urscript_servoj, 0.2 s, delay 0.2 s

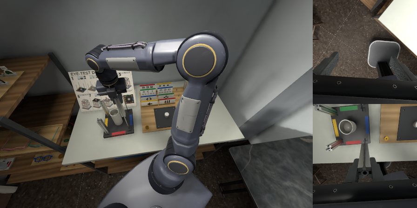R joints -28 14 -9 98 -18 74 56, 417 -155 1166, 3 -1 -100, -52 -85 -1, 22. L joints 5 9 -1 90 -20 79 -2, 424 331 1173, 0 0 -100, 0 -100 0, 110. Torso joints 594. Base. Head -42 52. Camera 28 -50 1601, 46 -41 -79, -67 -74 0
servoj([-0.4889, 0.2444, -0.1618, 1.7054, -0.3208, 1.2995, 0.9738]) # right
rq_move(204) # right
servoj([0.0793, 0.1658, -0.0215, 1.5731, -0.3507, 1.3789, -0.0370]) # left
rq_move(0) # left
set_torso([0.594])
set_base([0.000, 0.000, 0.0000])
set_head([-0.7365, 0.9069])

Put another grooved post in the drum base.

servoj([-0.4922, 0.2462, -0.1623, 1.7388, -0.3328, 1.2628, 0.9911]) # right
rq_move(228) # right
set_base([0.000, 0.000, -0.0001])
